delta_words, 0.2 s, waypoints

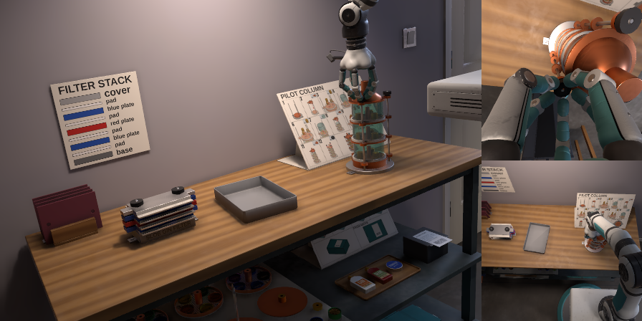R 350 251 1434, 7 99 13, 98 -5 -18, 25, tips 0 -19 144, 19 -8 146, 15 16 146, -10 18 145, -19 -3 144. Base. Camera 515, -3 28 96, 99 12 0

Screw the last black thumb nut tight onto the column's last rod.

R right 1 up 4 near 1 tipnear 1 ccw 23 tipright 3 open 6t500497500i505499501m502504501r498502500l497498501 B500500500
